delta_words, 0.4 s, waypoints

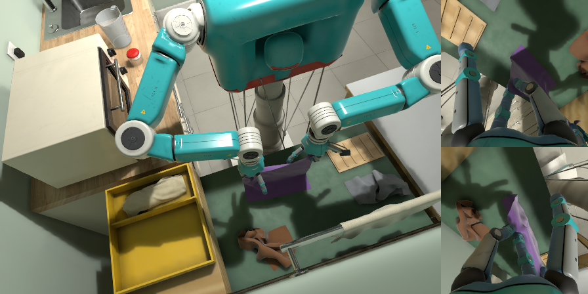R -8 832 332, 1 100 1, 87 -1 50, 0, tips 0 -7 125, 76 0 122, 0 4 127, -75 0 122. L 193 833 383, 0 100 -4, 18 -4 -98, 0, tips 0 6 125, 83 0 119, 0 -7 128, -76 0 122. Base. Camera 1773, -12 88 46, 99 14 0

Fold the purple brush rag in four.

R left 7 down 37 away 26 tipaway 0t500521487i500500500m500468479r500500500 L left 6 down 38 away 27 tipright 1t500476484i502500498m500537475r500500500 B500500500
